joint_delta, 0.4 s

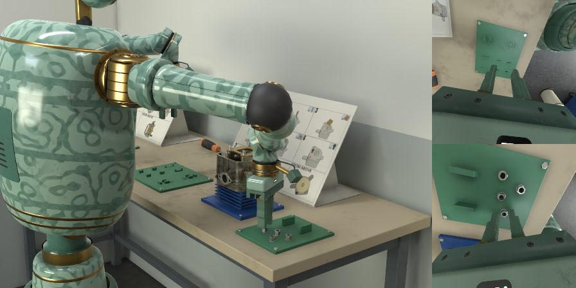R joints 93 69 -115 121 -131 78 -80, 374 -327 35, 1 -1 -100, -91 -41 0, 21. L joints 94 41 -80 123 133 -122 34, 394 149 212, 0 1 -100, -100 0 0, 30. Torso joints 315. Base. Camera -551 -1404 606, 57 78 -26, 81 -58 1

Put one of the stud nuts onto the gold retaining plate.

R478493499487494473510500 B500500500
